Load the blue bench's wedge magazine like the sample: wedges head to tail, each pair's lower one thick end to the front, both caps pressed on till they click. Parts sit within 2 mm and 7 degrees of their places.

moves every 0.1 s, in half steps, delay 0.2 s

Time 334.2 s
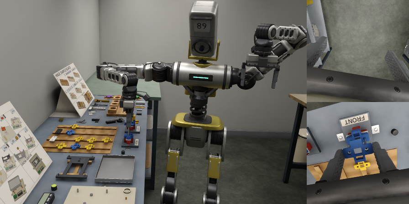C517 R477628556500600500501500400054e438576617 L611568524500600500598500479110e666519569

R500538500
R500542500
R500536500
R500524500
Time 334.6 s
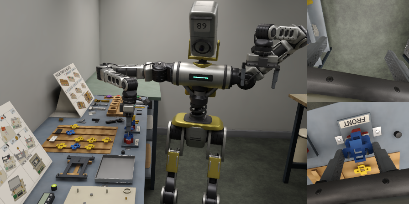C517 R477634556500600500501500400054e438577617 L611568524500600500598500479110e666519569

R500512500
hold
hold
hold
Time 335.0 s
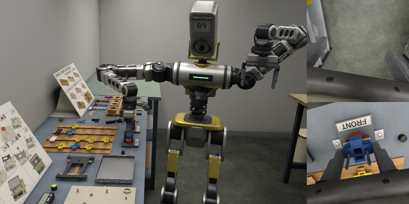C517 R477640556500600500501500400054e438578617 L611568524500600500598500479110e666519569

R500500500500500500510
hold
hold
hold
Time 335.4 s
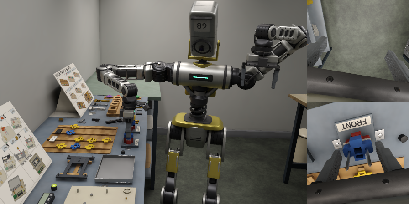C517 R477640556500600500501500400064e438578617 L611568524500600500598500479110e666519569

R490496499
R474488499
R448486493
R423488486
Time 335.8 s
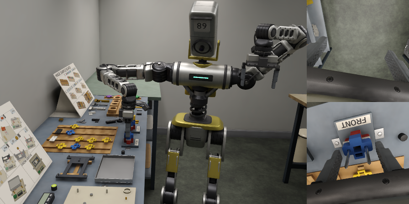C517 R475639556500600500501500400064e438578617 L611568524500600500598500479110e666519569

R408494478
R401502471
R402508467
R402510465500498502500
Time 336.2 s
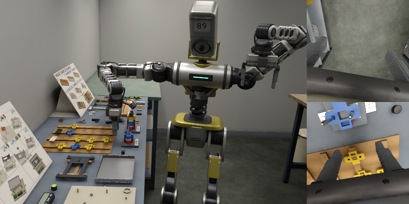C517 R459637553500600500501500400064e438576622 L611568524500600500598500479110e666519569

R402510465e497504475
R402512463e499506466
R406514461
R410516464
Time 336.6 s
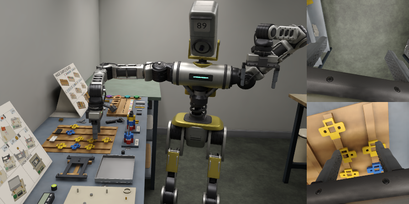C517 R437639546500600500502500400064e438577618 L610567524500600500598500479110e666519569

R425514470
R448512479
R469508488
hold
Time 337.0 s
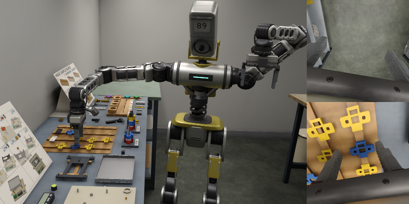C517 R420643539500600500502500400064e438580609 L610568524500600500598500479110e666519569

R498500498
hold
hold
R498516500
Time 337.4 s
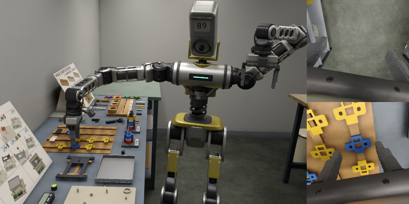C517 R417643538500600500502500400064e438581606 L611568524500600500598500479110e666519569

R498532500
R498536500500502498500
R500528500
R500516500500500500500
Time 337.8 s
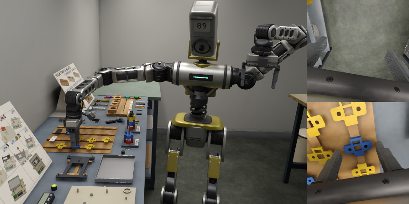C517 R417648538500600500502500400064e439581606 L611568524500600500598500479110e666519569

hold
hold
R500500500500500500460
R500498500500500500460
R500498500500500500460
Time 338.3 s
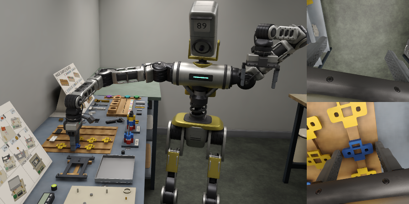C517 R416651538500600500502500400064e439583605 L611568524500600500598500479110e666519569

R500500500500500500490
R500498500500500500490
R502480500500500500490
R508458501
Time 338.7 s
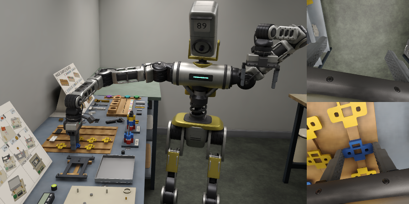C517 R416650538500600500502500400054e439583605 L611568524500600500598500479110e666519569

R523436507
R543422514
R562424520
R575434524
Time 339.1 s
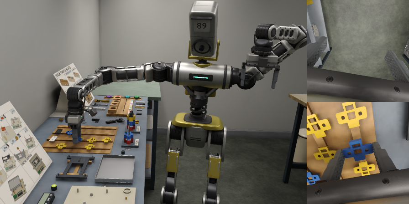C517 R420640539500600500502500400054e438580608 L610568524500600500598500479110e666519569

R587448528
R595460531
R598470533
R601478531
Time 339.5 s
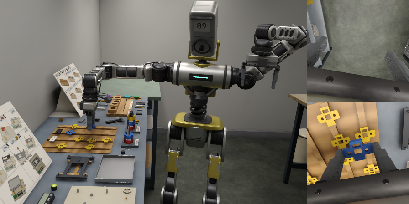C517 R437627544499600500502500400054e438576615 L611568524500600500598500479110e666519569

R603488532
R603496532
R599504531
R591512528
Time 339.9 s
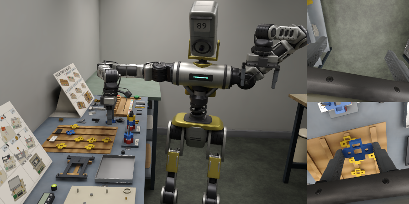C517 R458623551499600500502500400054e438574619 L611568524500600500598500479110e666519569

R568518521
R543518514
R520512505
hold
